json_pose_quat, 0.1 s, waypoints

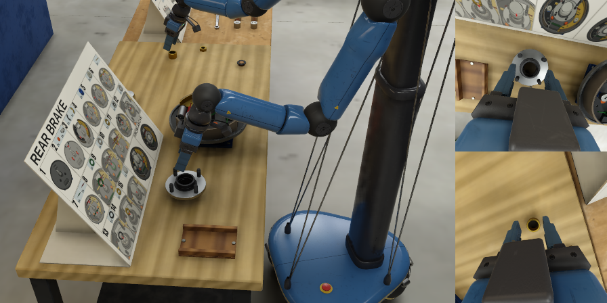R 541 -657 921, 30 -16 -94, -49 -87 -1, 47. L 586 158 995, 33 -9 -94, -26 -97 0, 62. Base. Camera 677 1421 2038, -13 -77 -63, -98 18 -1
{"right": {"position": [0.541, -0.657, 0.921], "rotation": [0.042, 0.952, -0.251, 0.169], "gripper": 0.047}, "left": {"position": [0.586, 0.158, 0.995], "rotation": [0.022, 0.976, -0.130, 0.171], "gripper": 0.062}, "base": [0.000, 0.000, 0.000]}

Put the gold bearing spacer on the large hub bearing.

{"right": {"position": [0.536, -0.656, 0.901], "rotation": [0.042, 0.953, -0.251, 0.165]}, "left": {"position": [0.586, 0.158, 0.994], "gripper": 0.063}}
